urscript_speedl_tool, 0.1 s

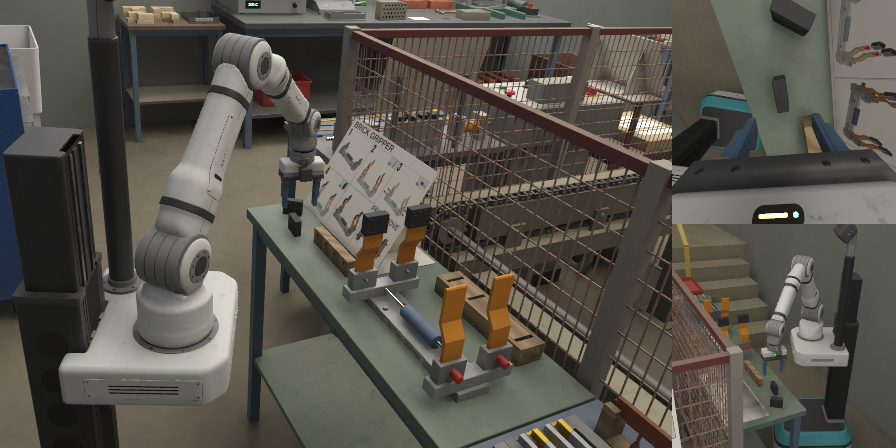R -33 733 1518, 1 100 -1, 94 0 33, 72. Base. Camera 1657, 4 46 89, 100 -9 0

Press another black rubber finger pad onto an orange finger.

speedl(in_tool([0.027, -0.004, 0.073, 0.00, 0.00, 0.00]), a=5)
rq_move(89)
set_base([0.000, 0.000, 0.00])
